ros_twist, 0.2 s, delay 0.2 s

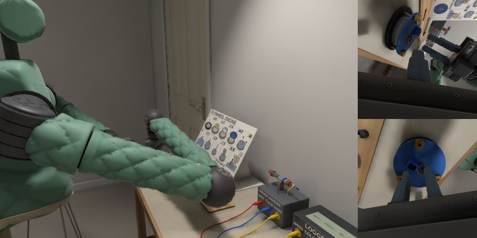R 536 169 91, 0 1 -100, -76 -65 0, 26. L 479 251 91, 52 -78 -34, 33 -18 93, 0. Base. Camera 178 -965 615, 37 89 -26, 92 -40 -5

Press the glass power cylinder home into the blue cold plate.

right_twist: {linear: {x: 0.018, y: -0.003, z: 0.003}, angular: {x: -0.01, y: 0.01, z: 0.10}}
right_gripper: {position: 0.026}
left_twist: {linear: {x: 0.002, y: 0.019, z: 0.006}, angular: {x: 0.05, y: 0.00, z: -0.04}}
left_gripper: {position: 0.000}
cmd_vel: {linear: {x: 0.000, y: 0.000}, angular: {z: 0.00}}
